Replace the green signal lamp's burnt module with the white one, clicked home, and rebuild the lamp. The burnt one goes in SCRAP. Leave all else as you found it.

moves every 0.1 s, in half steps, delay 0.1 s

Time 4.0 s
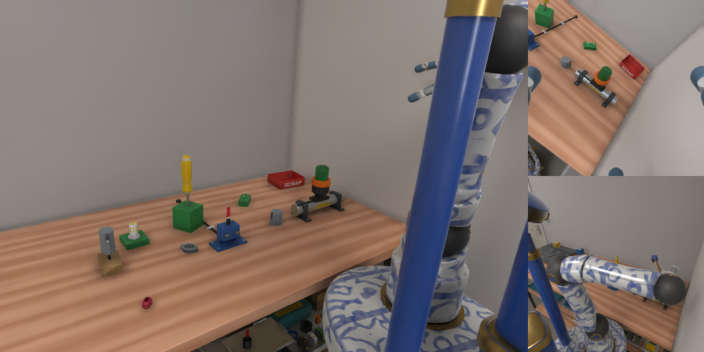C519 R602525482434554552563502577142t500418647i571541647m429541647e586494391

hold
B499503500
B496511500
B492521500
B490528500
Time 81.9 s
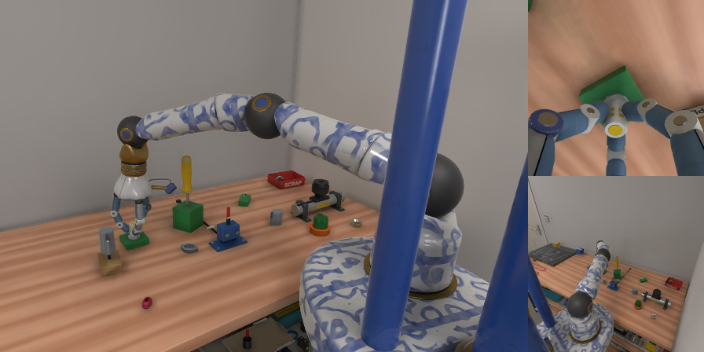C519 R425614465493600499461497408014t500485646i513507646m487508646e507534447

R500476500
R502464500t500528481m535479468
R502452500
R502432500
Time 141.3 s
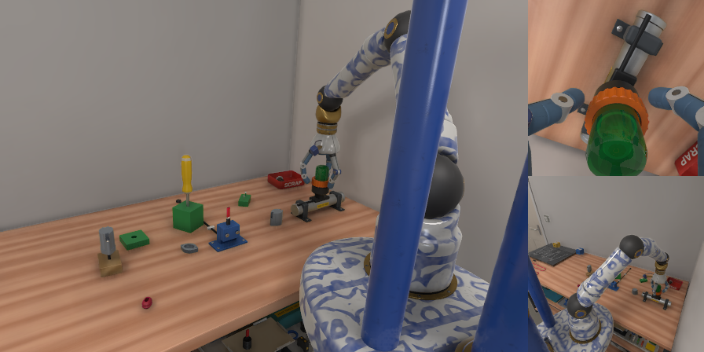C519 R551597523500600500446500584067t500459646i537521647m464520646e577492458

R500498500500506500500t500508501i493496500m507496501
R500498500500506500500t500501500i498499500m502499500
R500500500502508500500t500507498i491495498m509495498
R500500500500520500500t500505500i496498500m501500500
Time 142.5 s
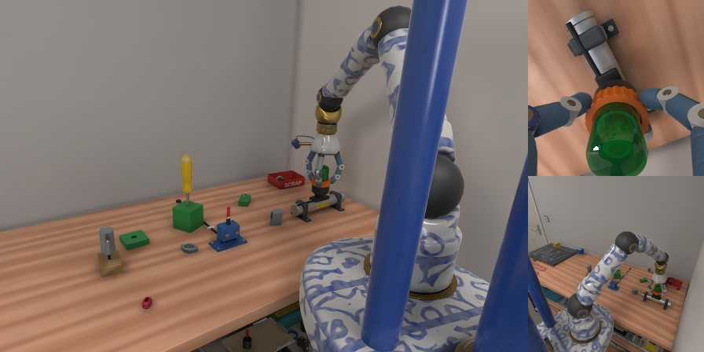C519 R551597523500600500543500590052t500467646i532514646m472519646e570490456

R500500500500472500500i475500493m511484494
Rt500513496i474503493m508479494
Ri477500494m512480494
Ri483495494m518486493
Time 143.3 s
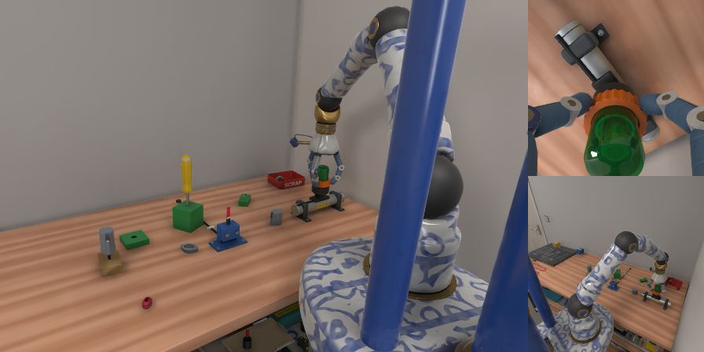C519 R550597523500600500550500587052t500467646i527517646m468518646e569490456

R506500496500522500500
R506500498i480498494m515482493
Ri478500494
Rm513481494
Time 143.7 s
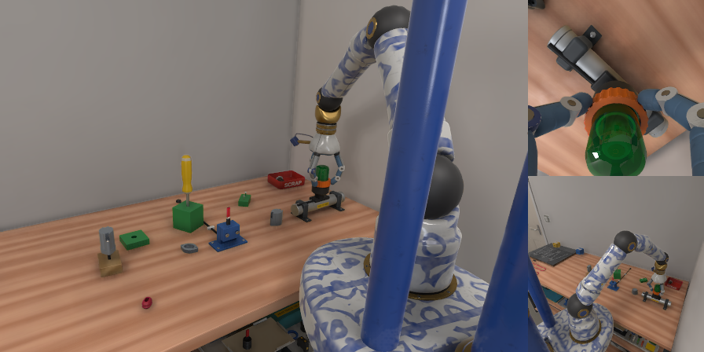C519 R550597523500600501562500578052t500467646i530514646m472521646e568490456

R502500500500500500500
Ri478501494m513480494
hold
Ri478502494m513479494
R500500500500500500500
hold
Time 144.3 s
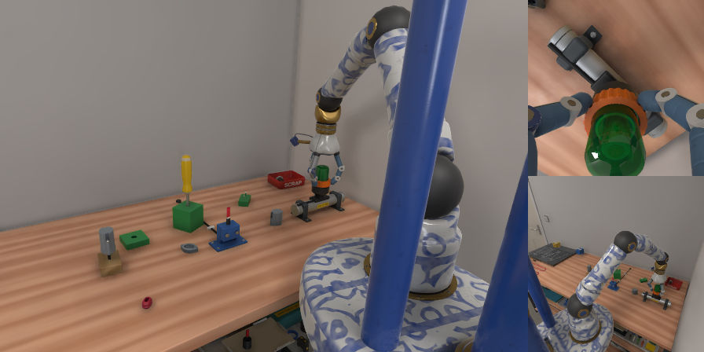C519 R550597523500600501561500579052t500467646i529514646m471520646e568490456

Ri479502494m513479493
hold
R500500500500500500500
hold
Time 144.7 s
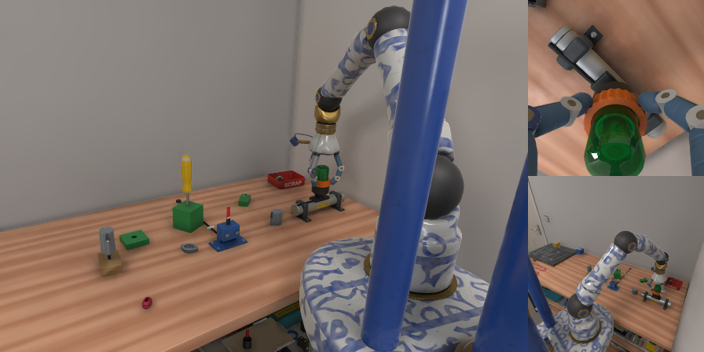C519 R550597523500600500560499580052t500467646i528515646m470520647e567490456

Ri480502494m513478493
hold
Rt500512496i484498495m515483493
R502500498t500505498i493499498m506492498
R506500496t500499500i501500500m500500501
R506500496500506500500m499500500
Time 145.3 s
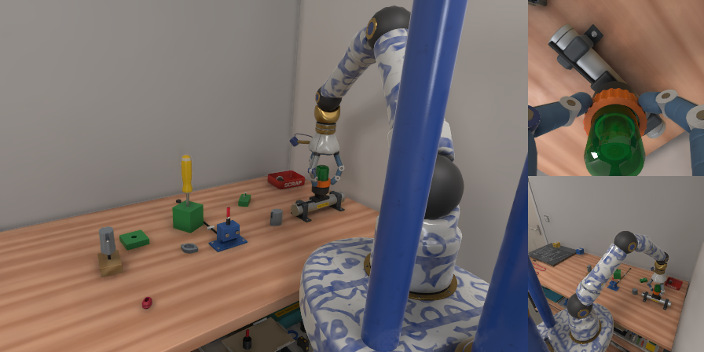C519 R550597523500600501559499580053t500466646i529516646m470520647e567490456

Rt500499500i500501500m497500500
Rt500498500i499502500
Rt500496500i501503500m496502500
Rt500491500i508507500m492504500
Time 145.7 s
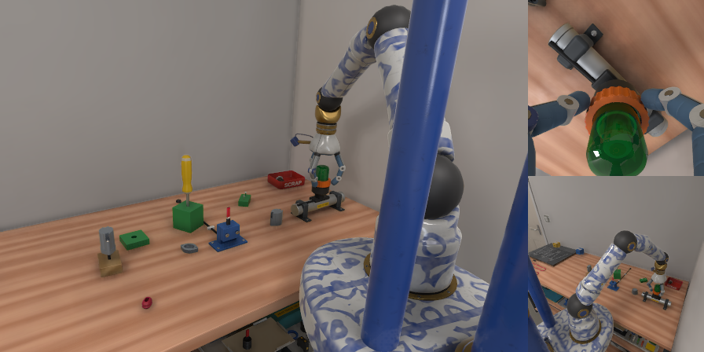C519 R551597523500600501561499579058t500464646i532517646m467520647e567490456

Rt500489501i512510500m491504500
R500488500i509506500
R500472500t500495500i504502500
R500454500
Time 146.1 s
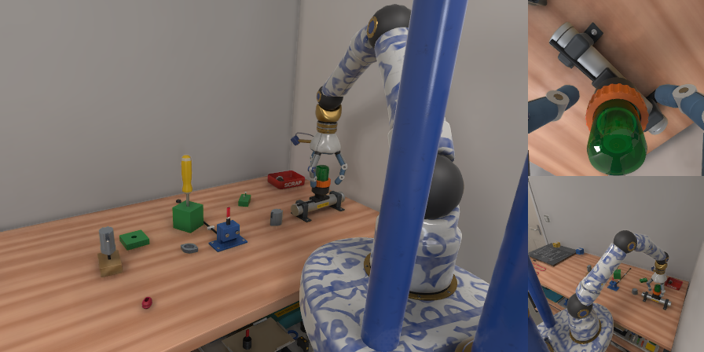C519 R551595523501600500561499579080t500453647i542525646m459524647e568489455

R500442500m499500500
R500434500
R500432498
R502430494504500502500
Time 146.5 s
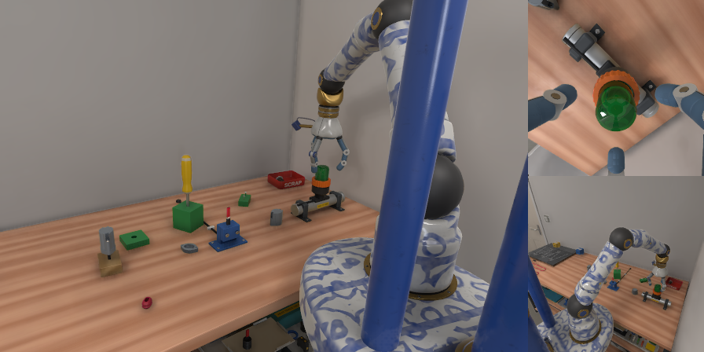C519 R551583523500600501561499579082t500451646i543524646m458524647e568486451

R501430488510500503500
R503440480520500505500
R505456474528500505500
R506468468532500506500
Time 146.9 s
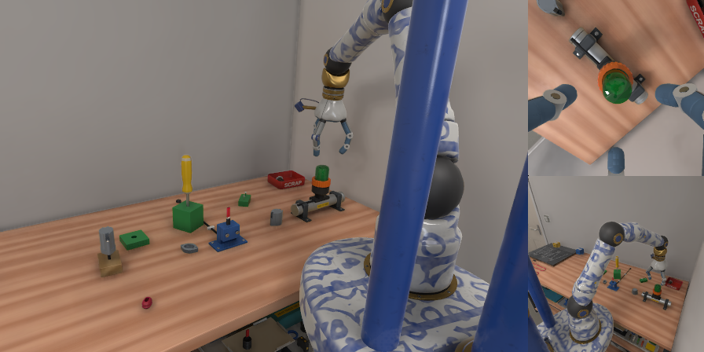C519 R551569520498599512561492579082t500451646i543524646m458524647e569478441

R508474466534502506500
R508478466534502508500
R506480466534500508500
R506482468532500506500
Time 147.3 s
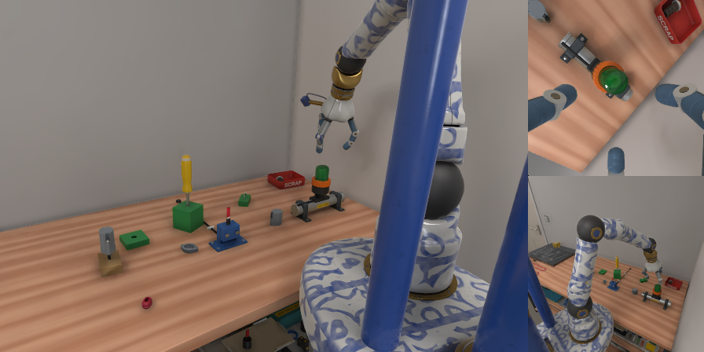C519 R553564514493593537563476574082t500451646i542524646m458524647e571470421

R507484472528502505500
R505488478522502505500
R505492486516500503500
R504496492508500502500
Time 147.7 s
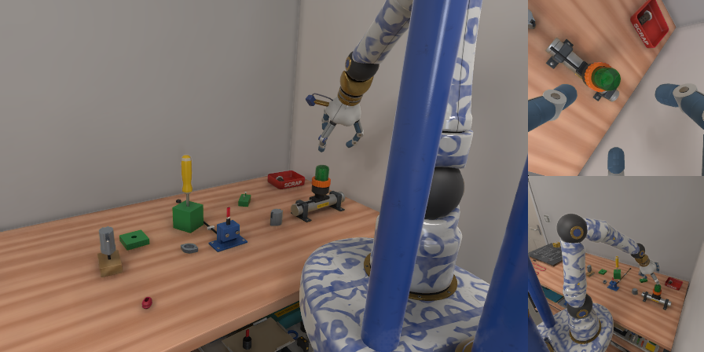C519 R554561509490583554565464567082t500451646i542524646m458524647e572467406

hold
R500498500500500500500
hold
hold
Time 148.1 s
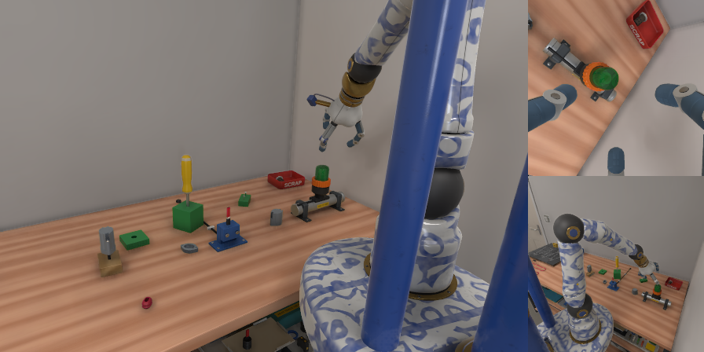C519 R554560508489582556565463566082t500451646i542524646m458524647e572467404

hold
hold
hold
hold
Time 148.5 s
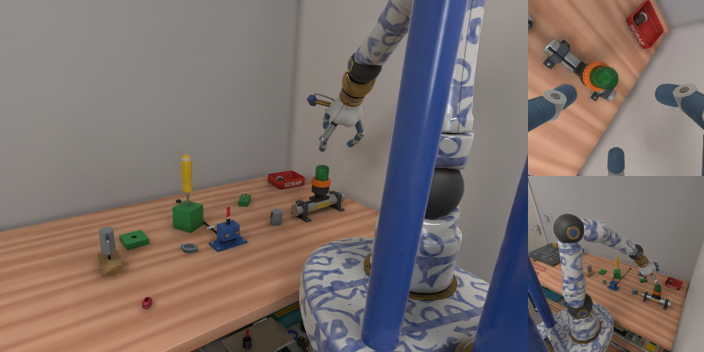C519 R554560508489582556565463567082t500451646i542524646m458524647e572467404

hold
hold
hold
hold
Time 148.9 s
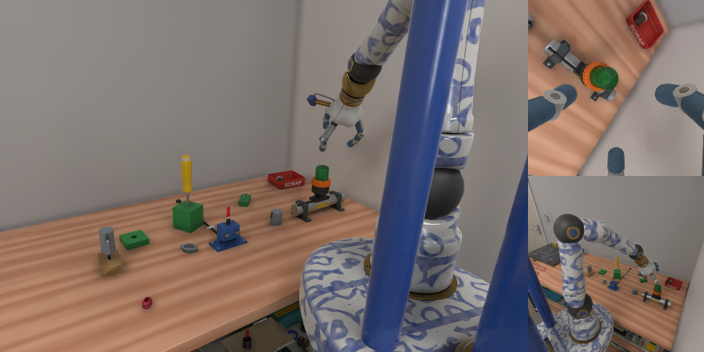C519 R554560508489582556565463567082t500451646i542524646m458524647e572467404

done
